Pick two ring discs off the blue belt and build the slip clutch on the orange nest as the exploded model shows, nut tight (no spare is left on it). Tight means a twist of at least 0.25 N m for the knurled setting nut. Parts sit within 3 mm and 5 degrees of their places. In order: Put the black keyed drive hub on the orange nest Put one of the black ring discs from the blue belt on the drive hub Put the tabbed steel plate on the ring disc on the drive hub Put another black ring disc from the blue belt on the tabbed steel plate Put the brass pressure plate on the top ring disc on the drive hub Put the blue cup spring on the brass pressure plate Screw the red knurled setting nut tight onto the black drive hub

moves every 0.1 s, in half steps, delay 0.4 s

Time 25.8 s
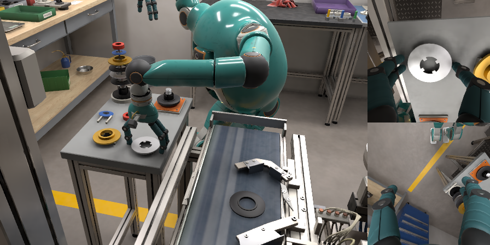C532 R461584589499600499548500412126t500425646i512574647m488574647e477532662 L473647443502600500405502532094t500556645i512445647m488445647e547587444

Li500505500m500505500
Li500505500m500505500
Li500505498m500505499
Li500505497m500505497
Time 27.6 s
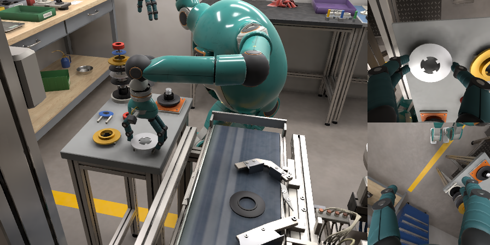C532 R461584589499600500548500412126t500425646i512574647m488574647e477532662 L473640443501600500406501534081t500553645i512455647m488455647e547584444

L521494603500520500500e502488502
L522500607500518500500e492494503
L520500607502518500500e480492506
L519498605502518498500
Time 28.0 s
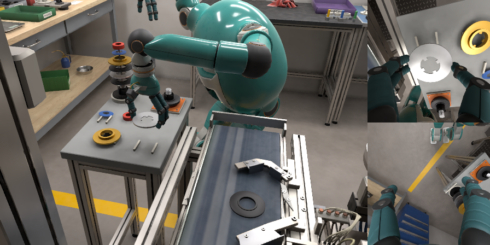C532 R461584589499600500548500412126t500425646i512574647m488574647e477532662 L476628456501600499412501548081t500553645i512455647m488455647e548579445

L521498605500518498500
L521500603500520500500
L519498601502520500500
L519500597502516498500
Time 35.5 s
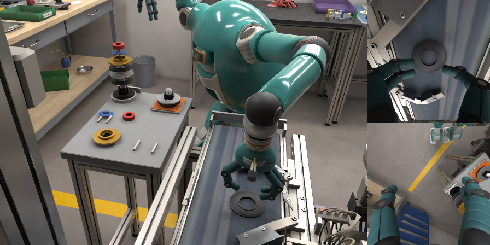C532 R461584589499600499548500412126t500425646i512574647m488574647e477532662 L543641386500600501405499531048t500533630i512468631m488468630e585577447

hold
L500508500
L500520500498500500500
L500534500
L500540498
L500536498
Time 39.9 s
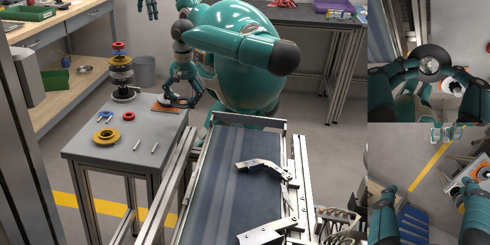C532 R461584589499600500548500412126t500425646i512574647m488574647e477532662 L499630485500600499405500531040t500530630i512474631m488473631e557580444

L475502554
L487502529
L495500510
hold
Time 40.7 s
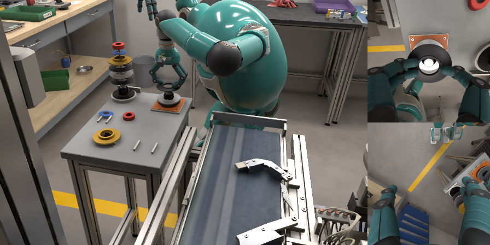C532 R461584589499600500548500412126t500425646i512574647m488574647e477532662 L487631511500600500405500531040t500530630i512474631m488473631e529582451

L500512500502500498500
L500524498
L500530498502502498500
L500530498
L500526500502500500500
L500524500
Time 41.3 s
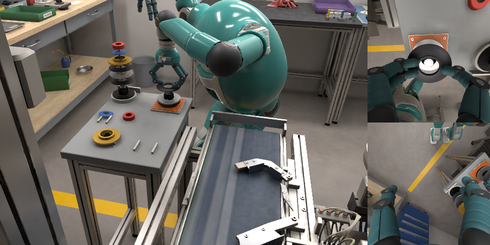C532 R461584589499600499548500412126t500425646i512574647m488574647e477532662 L487632511501600501405501531040t500530630i512474631m488473631e529584450

L500522500
L500520500
hold
L500502500
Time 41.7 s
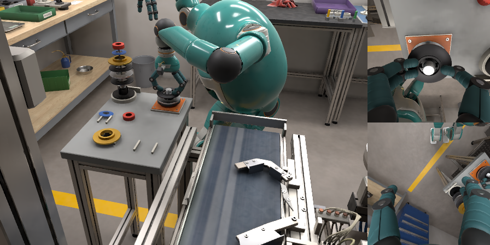C532 R461584589499600499548500412126t500425646i512574647m488574647e477532662 L487639511502600502405501532040t500530630i512474631m488473631e530587450

hold
hold
Lt500495498i500504498m500504499
L500500500t500499500i500501500m500501500
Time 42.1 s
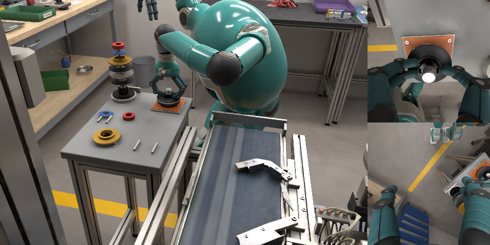C532 R461584589499600499548500412126t500425646i512574647m488574647e477532662 L487642511502600502405501532040t500530630i512474631m488473631e530589450

L500498500t500502500i500498500m500498500
L500494500t500503500i500497500m500497500
L500482500t500505501i500494500m500495500
L498468498t500505504i500492504m500493504
L489448487i500494504
L478436474
L460454453498500500500
L442482435
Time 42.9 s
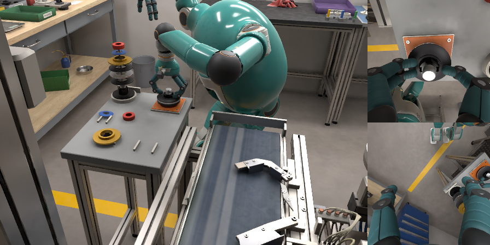C532 R461584589499600500548500412126t500425646i512574647m488574647e477532662 L487639511501600502405501532047t500534630i512470631m488469631e530587450

L435502423t500499500e504502498
L437510421
L435512423498500502500
L435516425
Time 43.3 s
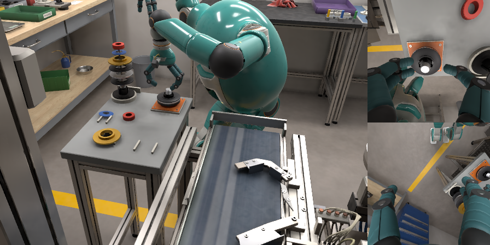C532 R461584589499600499548500412126t500425646i512574647m488574647e477532662 L480628503501600501405501532055t500537634i512465635m488465635e531583450

L435516425
L435516423
L435516423496502502500
L435516425
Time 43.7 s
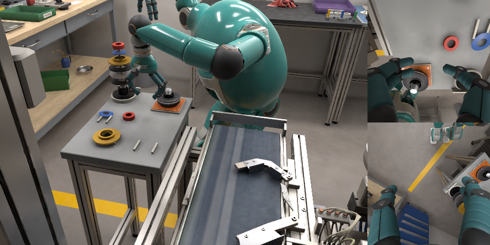C532 R461584589499600500548500412126t500425646i512574647m488574647e477532662 L466630486502600501405501531054t500535634i512465635m488465635e529585450

L437516427
L442516433
L455510450
L471506468
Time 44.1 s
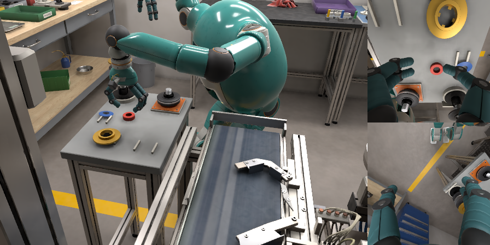C532 R461584589499600500548500412126t500425646i512574647m488574647e477532662 L452634469502600501405501532054t500535634i512465635m488465635e522588454

L485504485
L494500497498500502500
hold
L500500500
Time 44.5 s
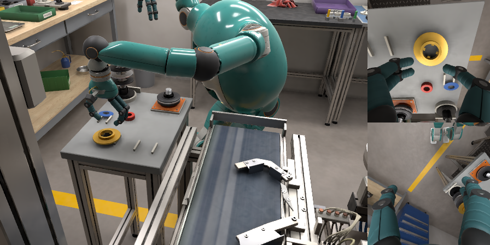C532 R461584589499600500548500412126t500425646i512574647m488574647e477532662 L441636457501600501405501532054t500535634i512465635m488465635e514588459

hold
hold
hold
hold
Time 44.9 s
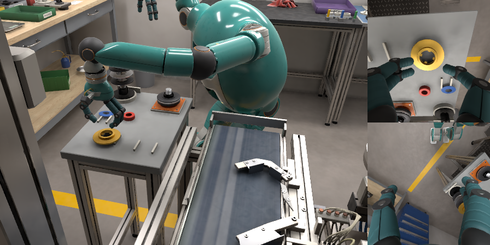C532 R461584589499600500548500412126t500425646i512574647m488574647e477532662 L440637456501600500405501532054t500535634i512465635m488465635e513588460

L502510498
L504522498
L506538497
L504546498500500502500
L502540498
L502528498
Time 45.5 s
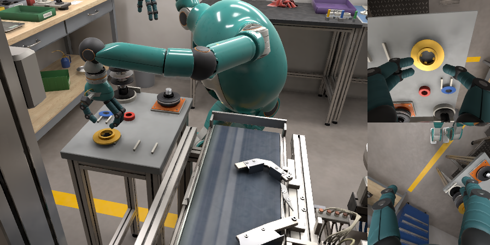C532 R461584589499600499548500412126t500425646i512574647m488574647e477532662 L440638455500600500405500532054t500535634i512465635m488465635e514590459

L500514500
Lt500501500
hold
hold
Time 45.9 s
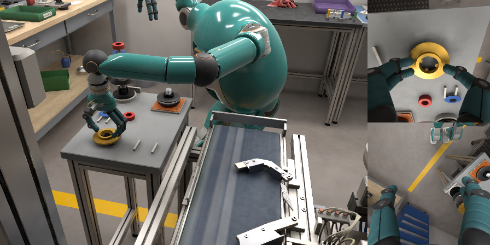C532 R461584589499600500548500412126t500425646i512574647m488574647e477532662 L441647455500600500405500532054t500535634i512465635m488465635e515594458

L500508500t500496496i500505496m500505496
L500510500
L500512500t500497498i500505497m500505497
L500510500t500502503i500500499m500499500
Lt500497502i500502500m500503500
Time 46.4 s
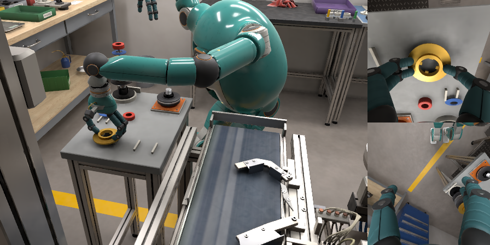C532 R461584589499600499548500412126t500425646i512574647m488574647e477532662 L441647455499600500405500532052t500535633i512466634m488466634e515594458

Lt500491500i500506499m500507499
Lt500486497i500510497m500511497
L502508500i500510497
L502498500t500487494i500512496m500512496
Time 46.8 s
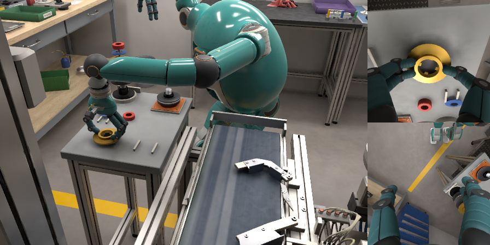C532 R461584589499600499548500412126t500425646i512574647m488574647e477532662 L440648455499600500405499532048t500534631i512469631m488468631e515594458

L502482500500498498500
L500452500500496498500
L502426504500492500500
L518418524500488500500
L538428545500486500500
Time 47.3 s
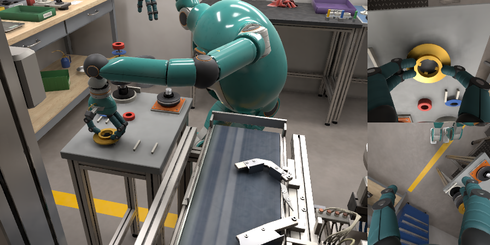C532 R460584589499600500548500412126t500425646i512574647m488574647e477532662 L441647455500600500405500532044t500531631i512470631m488470631e515594458

L554458565500486500500
L565486581500488498500e548488474
L572498588500488498500
L572498588502488498500
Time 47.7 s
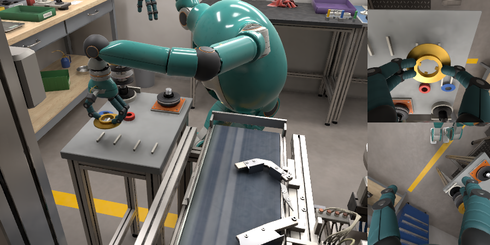C532 R461584589499600499548500412126t500425646i512574647m488574647e477532662 L445631460500600500403500524044t500531630i512470631m488470631e518586456

L572500588502488498500
L570500588502488498500
L570500588502488498500
L570500586502488500500
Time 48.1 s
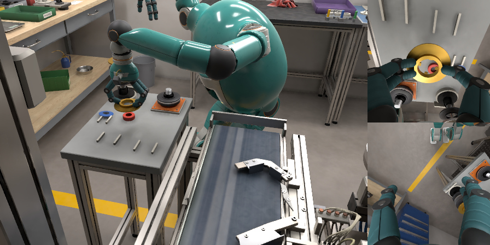C532 R461584589499600499548500412126t500425646i512574647m488574647e477532662 L460630478500600499401500515044t500531630i512470631m488470631e528585451

L570498586502488500500e500488502
L565498581502488498500e491486507
L550498562500492498500e487490507
L530500542500494498500e488492505
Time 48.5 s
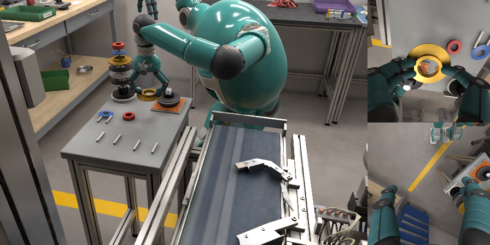C532 R461584589499600500548500412126t500425646i512574647m488574647e477532662 L475630497500600499400500506044t500531630i512470631m488470631e531584449

L514500521
L505498506
hold
L500500500502500500500
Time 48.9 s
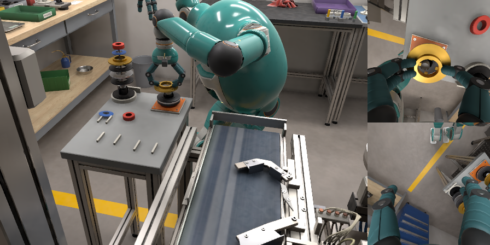C532 R461584589499600500548500412126t500425646i512574647m488574647e477531662 L486630510500600499400500499044t500531630i512470631m488470631e529581451

hold
hold
hold
hold
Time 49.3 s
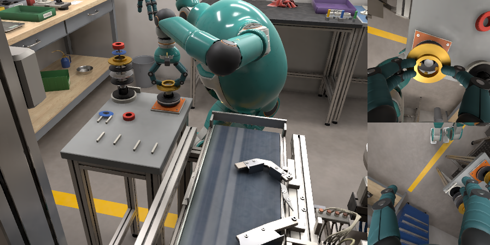C532 R461584589499600500548500412126t500425646i512574647m488574647e477531662 L487630511501600499400501498044t500531630i512470631m488470631e529581451

hold
L500508500
L500520502500500502500
L500526502
L498528500
L498526500
L500522500
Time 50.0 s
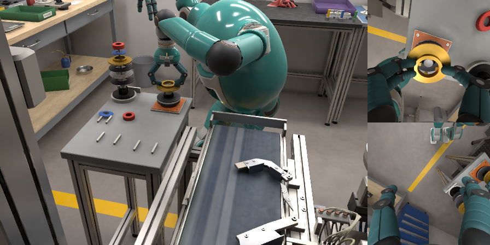C532 R461584589499600499548500412126t500425646i512574647m488574647e477531662 L487631511500600500400500498044t500531630i512470631m488470631e529583451

L502518500
L500516500
L500518500
L500516500
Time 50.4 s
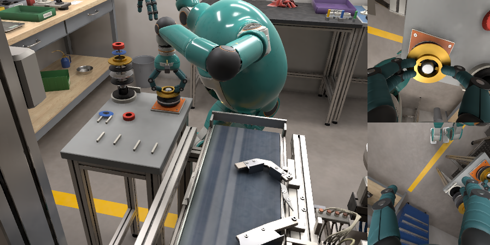C532 R461584589499600500548500412126t500425646i512574647m488574647e477531662 L486638511500600500400500498044t500531630i512470631m488470631e529586450

hold
hold
L500510500500502502500
L500504500
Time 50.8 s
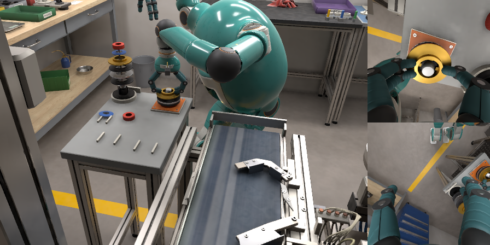C532 R461584589499600499548500412126t500425646i512574647m488574647e477531662 L486638511500600499400500498045t500532629i512470629m488470629e529586450

L502500500500502504500
L502496500
L502498498502502502500
L502502498
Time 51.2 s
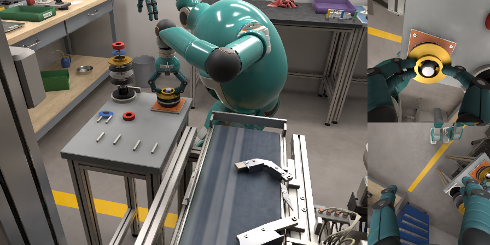C532 R461584589499600500548500412126t500425646i512574647m488574647e477531662 L486638511500600499400500499045t500532629i512470629m488470630e529586450

L502502500500500500500
hold
L500498502
L498498502
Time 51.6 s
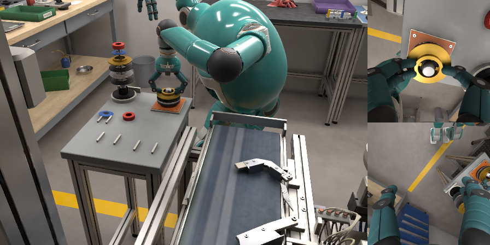C532 R461584589499600499548500412126t500425646i512574647m488574647e477531662 L487638511498600500400498500044t500532630i512471630m488470630e530586450

hold
L498498500
L498498498
hold
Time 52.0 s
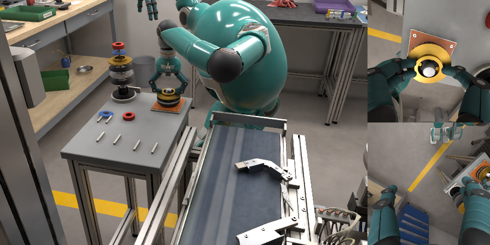C532 R461584589499600499548500412126t500425646i512574647m488574647e477531662 L487638511498600500400498500044t500532630i512471630m488470630e530586450

L500502498
L502508500
L502510502
L500510502
hold
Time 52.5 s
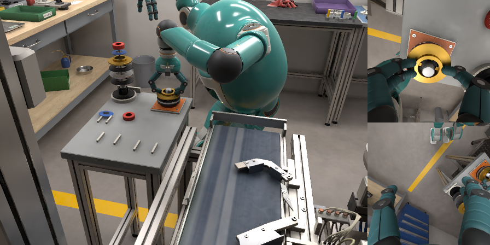C532 R461584589499600500548500412126t500425646i512574647m488574647e477531662 L486639511498600500400498500044t500532630i512470631m488470630e530586450

L500502500
hold
hold
Lt500493498i500506498m500506498
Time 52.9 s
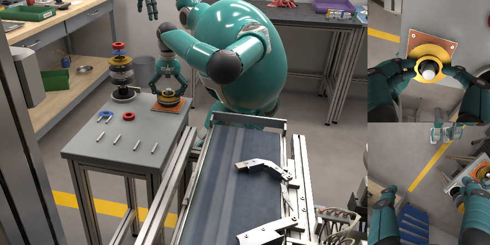C532 R461584589499600500548500412126t500425646i512574647m488574647e477531662 L487640511498600500400498500044t500532630i512471630m488470630e530587450

L500500500t500500501i500501500m500501500
Lt500502500i500499500m500499500
L500496500t500503500i500497501m500497501
L500486500t500503501i500496503m500496503
L498470498t500502502i500496504m500496504
L483450493498498500500m500498503
L467440489498494502500t500500501
L440458483496490502500
L417484475494486505500
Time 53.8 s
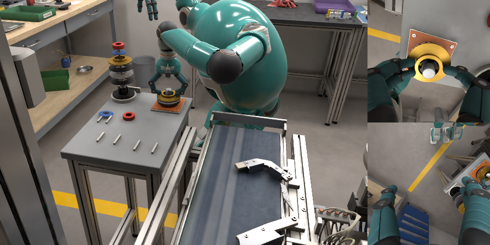C532 R461584589499600500548500412126t500425646i512574647m488574647e477531662 L487638511498600500400498500052t500536631i512467633m488466633e530586450

L409504472493484507500t500500501e464498519
L409514470493484507500
L409520472493484507500
L409524472493484507500
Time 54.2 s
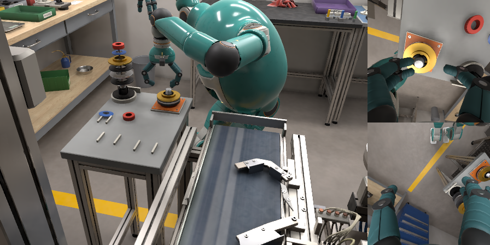C532 R461584589499600500548500412126t500425646i512574647m488574647e477531662 L477628508497600498400497495054t500536632i512465635m488465635e524582453

L409526472493484507500
L411528472493484507500
L415526471493484507500
L421524475493486507500
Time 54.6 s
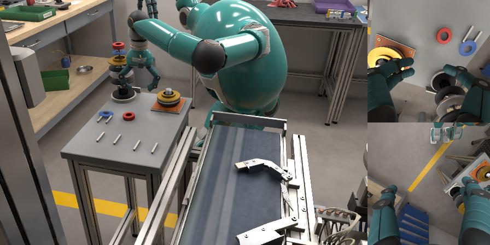C532 R461584589499600500548500412126t500425646i512574647m488574647e477532662 L457631502494600492402492482054t500536633i512465635m488465635e515584459

L440518481495490507500
L463512489496494504500
L481506494
L494502499
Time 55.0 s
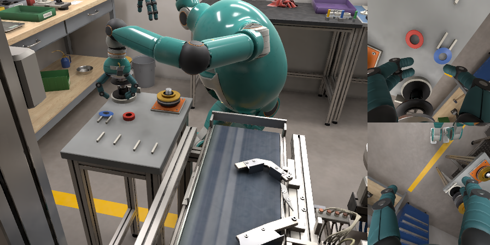C532 R461584589499600500548500412126t500425646i512574647m488574647e477532662 L438637495492599487405488471054t500536633i512465635m488465635e506587467

L500502500500500502500
hold
L500500500
hold
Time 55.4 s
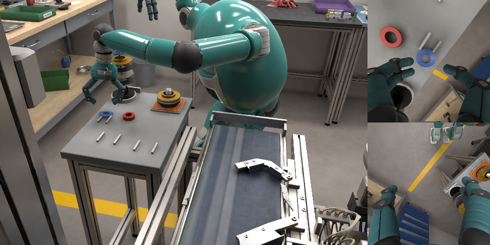C532 R461584589499600500548500412126t500425646i512574647m488574647e477532662 L431639493490598484406486468054t500536633i512465635m488465635e503588469

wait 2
L500510500
L502522500
L502536500
L502544500
L502540500
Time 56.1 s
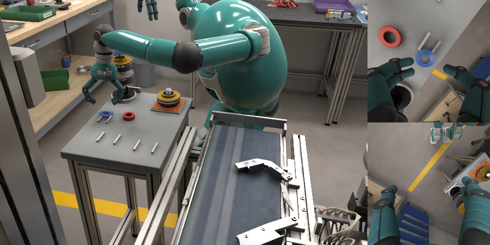C532 R461584589499600500548500412126t500425646i512574647m488574647e477532662 L431639493489598484407485468054t500536633i512465635m488465635e503588469

L504528500502502500500
L502514500
L500506498500500500500
Lm500498501
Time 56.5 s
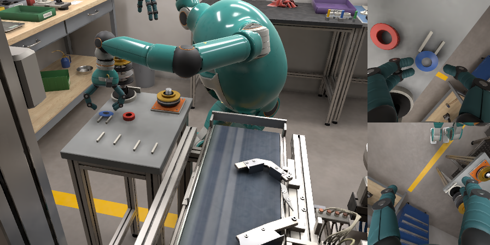C532 R461584589499600500548500412126t500425646i512574647m488574647e477532662 L431647493490598484407485468054t500536633i512465635m488465635e504592468

hold
Lt500497497i500504496m500504497
L500506498t500495496i500505496m500505497
L498508498i500505497
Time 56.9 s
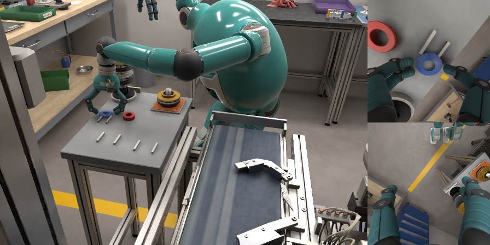C532 R461584589499600499548500412126t500425646i512574647m488574647e477532662 L431649493490598485406485468054t500536633i512465635m488466634e504593468

L498506500i500504499m500504499
L500506500t500498499i500505499m500505500
Lt500498500i500505500
Lt500502502i500502500m500499501
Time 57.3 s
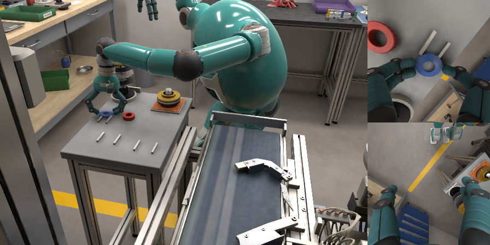C532 R461584589499600500548500412126t500425646i512574647m488574647e477532662 L431650493490598485406485468045t500532630i512469631m488470630e504594468

Lt500500501m500501500
L498502498t500498500i500502499
L500494500t500497499i500501499
L502478502t500497498i500502499m500502500
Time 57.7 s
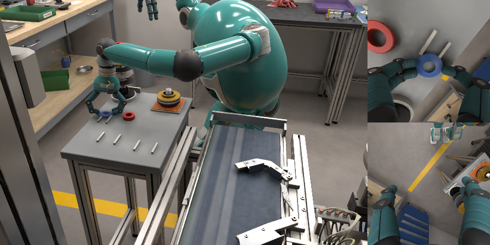C532 R461584589499600499548500412126t500425646i512574647m488574647e477532662 L431651493490598485406485468043t500532630i512473631m488472630e504594468

L500450500502500498500t500497498
L502428500504500498500t500497498i500503499m500503499
L521416506506500495500t500496499
L543420512508500495500t500494498i500506499m500506499
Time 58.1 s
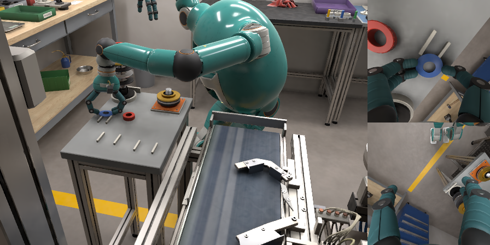C532 R461584589499600500548500412126t500425646i512574647m488574647e477532662 L431649493490598485406485468042t500532630i512473631m488472630e504593468

L572448522508500495500
L595480532507500493500e549482460
L604498535507500493500e551492459
L606500535505500493500t500496499i500503499m500503499
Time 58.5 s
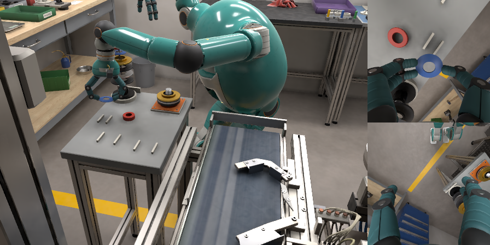C532 R461584589499600499548500412126t500425646i512574647m488574647e477532662 L436632494492599489406489468042t500532630i512473631m488472630e506585466

L607502535505498493500
L606500535507498493500
L604502535507500493500
L597502533508500495500
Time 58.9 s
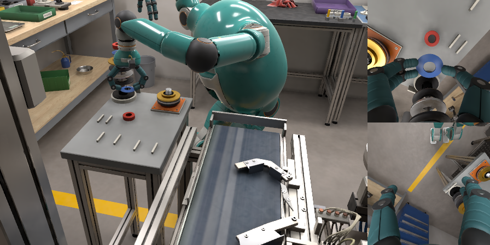C532 R461584589499600499548500412126t500425646i512574647m488574647e477532662 L458629501495600494406493468041t500532630i512474631m488473631e517583458

L575502525506500495500
L548502516504500496500
L523502508
L508500503502500498500
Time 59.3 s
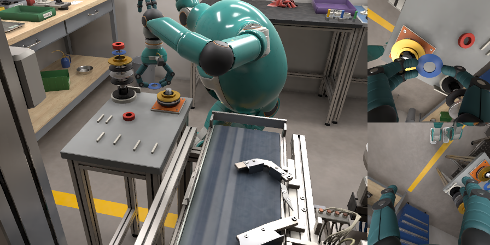C532 R461584589499600499548500412126t500425646i512574647m488574647e477532662 L480629509498600498406497467041t500532630i512474631m488473631e526582452

L500500502502500498500
hold
hold
hold
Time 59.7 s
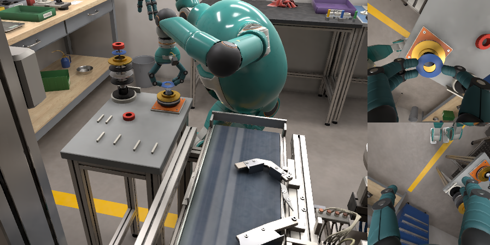C532 R461584589499600499548500412126t500425646i512574647m488574647e477532662 L487630511500600499406500467041t500532630i512474631m488473631e529582451

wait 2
L502512500496500500500
L502526500494500499500
L502530502496500498500
L500528500
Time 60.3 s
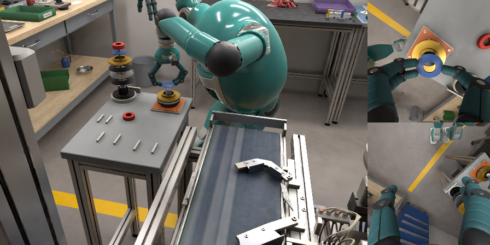C532 R461584589499600500548500412126t500425646i512574647m488574647e477532662 L487630511500600500406500467041t500532630i512474631m488473631e529582451

L500524500
L500520500e500506500
L500512500e502496500
L500504500e502496500
